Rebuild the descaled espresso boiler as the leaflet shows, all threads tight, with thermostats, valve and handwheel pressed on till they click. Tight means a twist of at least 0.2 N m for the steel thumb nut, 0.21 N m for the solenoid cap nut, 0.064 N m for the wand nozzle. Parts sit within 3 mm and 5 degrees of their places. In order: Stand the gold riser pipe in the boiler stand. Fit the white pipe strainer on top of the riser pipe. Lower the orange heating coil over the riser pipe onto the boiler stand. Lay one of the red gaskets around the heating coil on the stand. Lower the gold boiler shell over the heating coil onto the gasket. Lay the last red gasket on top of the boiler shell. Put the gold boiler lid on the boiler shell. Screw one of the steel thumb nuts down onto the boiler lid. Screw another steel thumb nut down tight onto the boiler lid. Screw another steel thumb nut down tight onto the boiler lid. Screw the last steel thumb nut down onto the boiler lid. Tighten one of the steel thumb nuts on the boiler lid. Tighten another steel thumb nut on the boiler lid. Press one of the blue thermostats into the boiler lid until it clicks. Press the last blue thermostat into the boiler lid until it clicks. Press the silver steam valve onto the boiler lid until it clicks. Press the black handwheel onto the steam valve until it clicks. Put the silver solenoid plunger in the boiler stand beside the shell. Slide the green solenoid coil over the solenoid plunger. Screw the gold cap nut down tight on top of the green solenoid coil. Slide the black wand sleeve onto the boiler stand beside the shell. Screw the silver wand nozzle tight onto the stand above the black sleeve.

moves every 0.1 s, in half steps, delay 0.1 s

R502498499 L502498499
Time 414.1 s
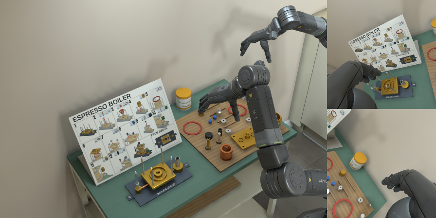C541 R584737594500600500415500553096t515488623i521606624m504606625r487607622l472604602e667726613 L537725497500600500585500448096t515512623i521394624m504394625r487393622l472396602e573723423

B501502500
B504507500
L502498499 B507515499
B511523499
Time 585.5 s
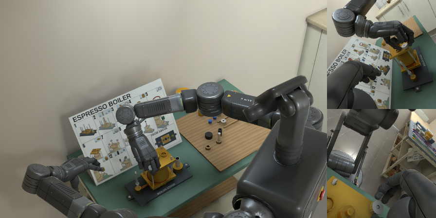C541 R474780488502600496556496417027t515526624i524567625m506568625r490540566l479538559e532725515 L422767463519596521439528426096t515512623i521394624m504394625r487393622l472396602e460733397

hold
hold
Rt500504500i500497500m500496500
R503498502500502500500m500495500
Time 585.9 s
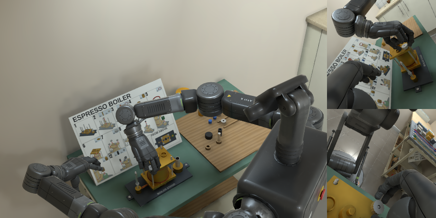C541 R474781488502600497556496418027t515526624i524567625m506568625r490540566l479538559e531725515 L422767464519596521439528426096t515512623i521394624m504394625r487393622l472396602e460733397

R503498502500504500500t500504500i500497500
R503498502500506500500t500504500i500496500m500495500
R504498500500510500500t500499500m500499500
R504498500499522502500t501503499i499499500m500498499l500501500
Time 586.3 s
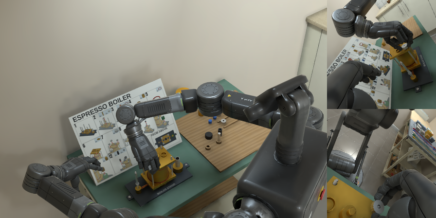C541 R474781488503600497554496416020t515530624i524564625m506564625r490540566l479538559e532725515 L422767464519596521439528426096t515512623i521394624m504394625r487393622l472396602e460733397

R503500502501556503500t502510497i499497499m500496498r500501498l500501498e541498558
R503500502502590501500t502517495i499495498m500493497r500500497l501500497
R506498501500610500500t502516495i499493498l501501497
R506496501497614501500t502516495i499492497m499492497r500500497l501501497e589488583
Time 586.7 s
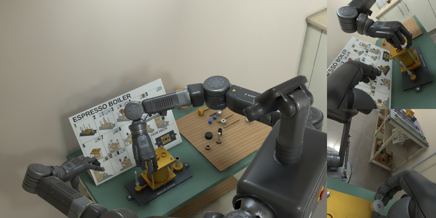C541 R474781488501600498521498402017t515531624i524564625m506563625r490540564l479539557e540725526 L422767464519596521439528426096t515512623i521394624m504394625r487393622l472396602e460733397

R505496499497606501500r500500497
R505496499499596502500l500500498e558452544
R504496498499586502500t503515496r500500497l500500498
R504496498499570502500e519436511
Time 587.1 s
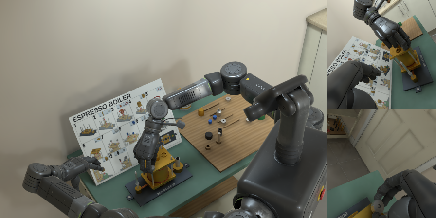C541 R475781489499600498449497414016t514532624i524563625m506562625r491540560l479540554e556720540 L423767464519596521439528426096t515512623i521394624m504394625r487393622l472396602e459733397

R504496498500560500500i498493498r500501497l500501498
R504498498500554500500
R505498496500554500500e496458491
R503498495500556500500t503515495i499492498r499501499l500501499e500500500
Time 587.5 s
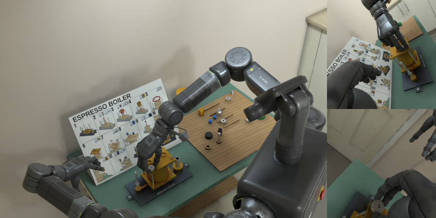C541 R475781489497600499416497446017t514532624i523564625m506562625r491541557l479541552e559706541 L423767464519596521439528426096t515512623i521394624m504394625r487393622l472396602e459733397

R503498495500558500500e500534504
R502498497499560502500e499558506
R502498497500570500500r500502499e486560497
R502498497500588500500
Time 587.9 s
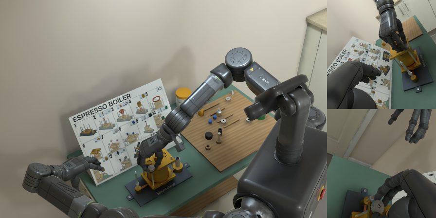C541 R475781488497600500402497482017t514532624i524563625m506562625r490542556l478542551e559710541 L422767464519596521439528426096t515512623i521394624m504394625r487393622l472396602e460733397

R500498496500602500500
R499498497500612500500e425518446
R498498496500614500500e417510432
R498498496501616498500e415506419
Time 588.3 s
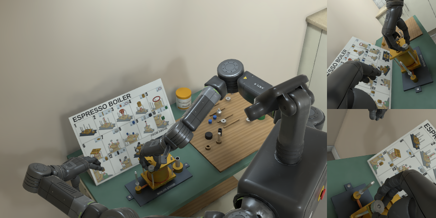C541 R475781488497600501412497548017t514531624i524563625m506562625r490543556l478542551e549717535 L423767464519596521439528426096t515512623i521394624m504394625r487393622l472396602e460733397

R498498496501616498500
R499498497501616498500e429502414
R498498499501616498500e438496414
R498496499501618498500
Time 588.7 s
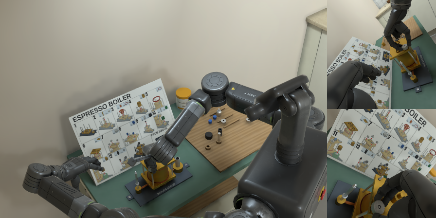C541 R475781488499600502473497596017t513531624i523562625m505562625r490543556l478542551e534719520 L423767464519596521439528426096t515512623i521394624m504394625r487393622l472396602e460733397

R500498500501616498500e457510422
R500498500499614497500t506516495i499494498e464486426
R500496500500598500500e471478438
R500496500500558500500
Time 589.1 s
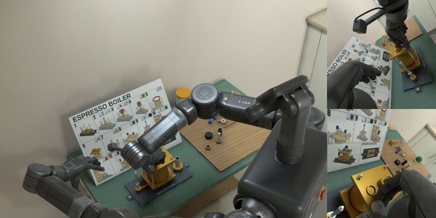C541 R475781488502600503552496586017t513531624i523563625m505562625r490543556l478542551e525718504 L423767464519596521439528426096t515512623i521394624m504394625r487393622l472396602e460733397

R502496501498520499500
hold
hold
Rt504513496m500493497
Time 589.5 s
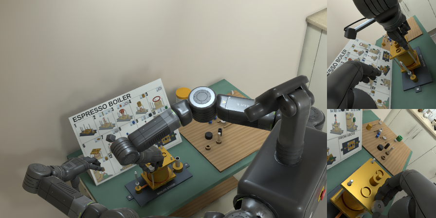C541 R474781488502600503572496570017t514532624i523564625m505563625r490543556l478542551e523717500 L423767464519596521439528426096t515512623i521394624m504394625r487393622l472396602e460733397

R502498501498496499500t502505499i500497499m500497499
R502498501498484499500t500499500i500501500m500501500
R502498501498466499500t500499500i500501500e505500515
R503498502498432499500t500498500i500502500m500502500e517508539
R504498500498400499500t500498500i500502500m500502500e528512560
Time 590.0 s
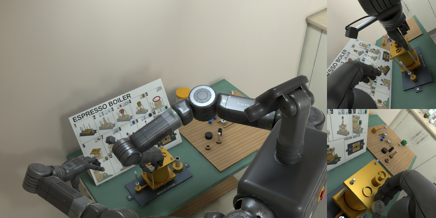C541 R474781488502600503563496578020t513530624i524565625m505564625r490543556l478542551e524717501 L422767464519596521439528426096t515512623i521394624m504394625r487393622l472396602e460733397

R504496500500382500500
R505496499500380500500i499500500
R507498499500378500500i500499500
R507498499500378500500e561464579
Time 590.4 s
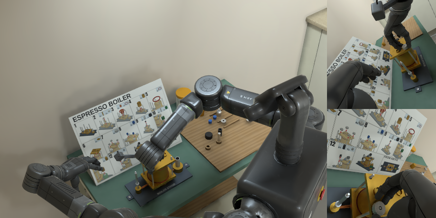C541 R474781488500600504491496599024t514528624i523567625m505566625r490543556l478542551e531715515 L422767464519596521439528426096t515512623i521394624m504394625r487393622l472396602e460733397

R506498501500378500500t501499500i501500500m500501500r500499502l500499501
R506498501498380499500i500501500l500500503e580476578
R503498502498378499500
R503496502497384501500m501501500r500500502l500500503e578480558
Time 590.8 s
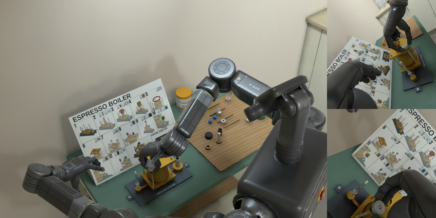C541 R475781488498600502418497557025t514527624i524566625m505567625r490542557l478541552e545709531 L422767464519596521439528426096t515512623i521394624m504394625r487393622l472396602e460733397

R502498504499400502500t500499500r500498507l501497504
R501496503499422502500r500498506l501498504
R502500501498434499500
R500498500498438499500r500500502l500500502
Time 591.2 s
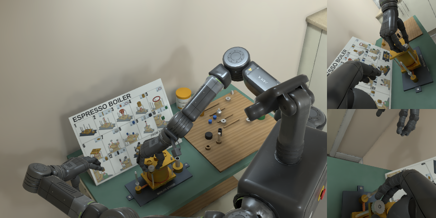C541 R475781488497600501401497489026t514527624i523567625m506568625r490540563l479539557e557706540 L423767464519596521439528426096t515512623i521394624m504394625r487393622l472396602e460733397

R499498502499442502500t501500501r500500502
R499496502499446502500e507526508
R501498503500446500500e508568514
R502498501500446500500l501500501e509590512
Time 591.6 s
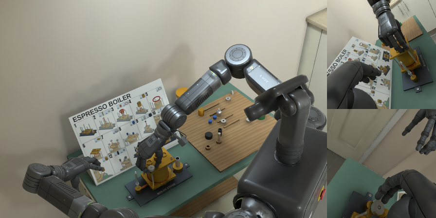C541 R475781488497600499413497450027t515526625i523567625m506568625r490540566l478539559e558705540 L422767464519596521439528426096t515512623i521394624m504394625r487393622l472396602e460733397

R504498500499440502500
R504498500499428502500
R501498498500420500500
R498498499500408500500
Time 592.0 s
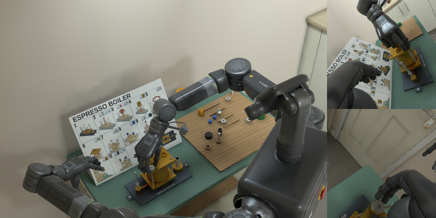C541 R475781489498600497442497418026t515526625i523567625m506568625r490540566l479539560e558721541 L423767464519596521439528426096t515512623i521394624m504394625r487393622l472396602e460732397

R498498499500392500500
R501500498500382500500e403508412
R501500498502378501500
R500498500502406501500t499499500
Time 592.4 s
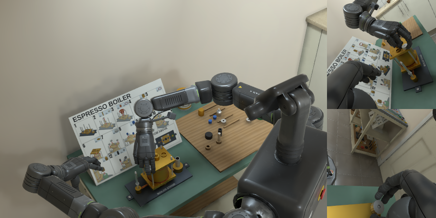C541 R475781488501600496511496401026t516527625i523567625m506568625r490540566l479539560e543727528 L422767464519596521439528426096t515512623i521394624m504394625r487393622l472396602e460733397

R501496498502454501500t498497500
hold
Rt500499500
R504498505
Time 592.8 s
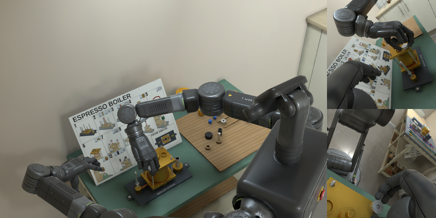C541 R474781488502600496551496414027t515526625i523567625m506568625r490540566l479539560e533726517 L422767464519596521439528426096t515512623i521394624m504394625r487393622l472396602e460733397

Rt500504500i500497500m500496500
Rt501506500i500496500m500495500
R503498499500502500500i500496500m500495500
Rt500505500i500501500m500499500
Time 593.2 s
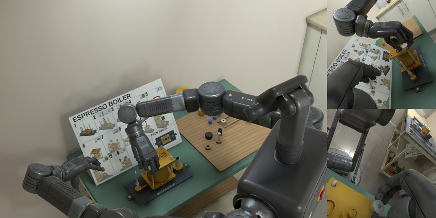C541 R474781488502600497551497414022t515529625i524565625m506565626r490540566l479539560e533726517 L422767464519596521439528426096t515512623i521394624m504394625r487393622l472396602e460733397

R503498502500504500500t500504499i500498500m500497499
R503498502500510500500t501511496i499495498m500494497r500500497l500500498
R504498500500526500500t502516494i499491497m500491496
R504498500500564500500t501511496i499494498m500493497r500500497l501500497e550502561
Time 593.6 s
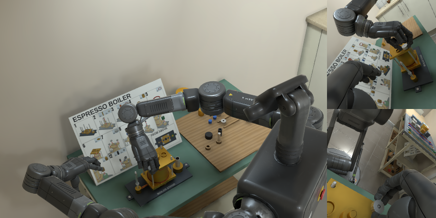C541 R474781488502600497548497412019t515531624i524564625m506564626r490540565l479539559e534726518 L422767464519596521439528426096t515512623i521394624m504394625r487393622l472396602e460733397

R503498502500600500500t502510497r500500497
R505496503499618502500t502511497r500500497l501500498e596492594
R506496501499618502500t502513496r500500497l500500498
R504496500499604502500t502515495i499493498m499492497r500500497l500500498e571464557
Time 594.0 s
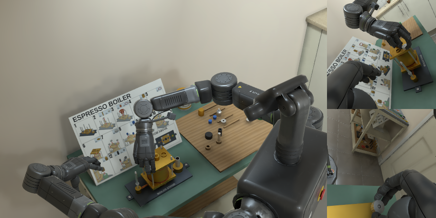C541 R475781488500600497490497401017t515531624i524563625m507563625r490540562l480539556e548726533 L423767464519596521439528426096t515512623i521394624m504394625r487393622l472396602e460733397

R503498499499586502500l500500498e547448534
R503498499500578500500r500501497l500501498
R503496499500572500500t503512497m500493498l500501498
R503498499500564500500t503513496m500493497l500501498
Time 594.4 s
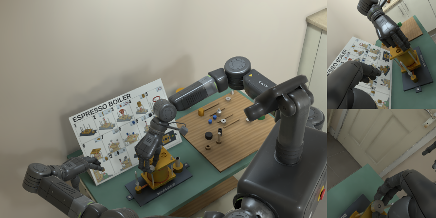C541 R475781489498600498431497428016t514532624i524563625m506563625r491540558l479540553e559716542 L423767464519596521439528426096t515512623i521394624m504394625r487393622l472396602e460733397

R504498498500560500500t503514496r499501499e503472499
R504498498500560500500t502514496l500501499e504518505
R504498498500566500500t503515495i498492498m500492497r499501499
R501498498500576500500r500502499
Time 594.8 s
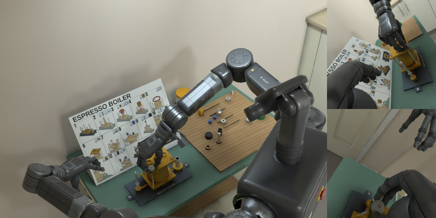C541 R475781488497600499407497464017t514532624i524563625m506563625r490541557l478541552e560710542 L422767464519596521439528426096t515512623i521394624m504394625r487393622l472396602e460733397

R501496498500582500500
R501498498500596500500
R499498497500612500500
R499498497500622500500e413520430
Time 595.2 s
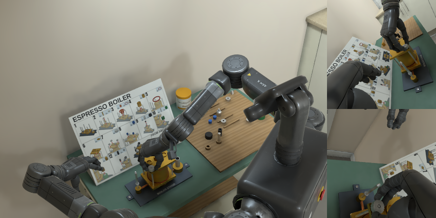C541 R475781488497600500402497521017t515532624i524563625m506563625r490543556l478542551e555715539 L423767464519596521439528426096t515512623i521394624m504394625r487393622l472396602e459733397

R498498499503624499500
R498498499503624499500e418524414
R501498498501624498500e422502407
R500498500501624498500e430468405
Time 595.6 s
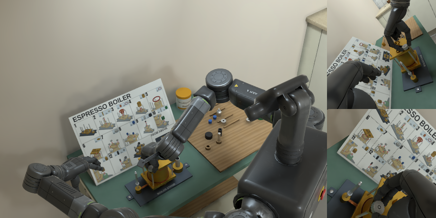C541 R475781488498600503451497587017t514531624i524562625m506562625r490543556l478542551e538720525 L423767464519596521439528426096t515512623i521394624m504394625r487393622l472396602e460733397

R500496500501624498500
R499498502501622498500e456512420
R501498503498620499500e462500425
R502496501498584499500
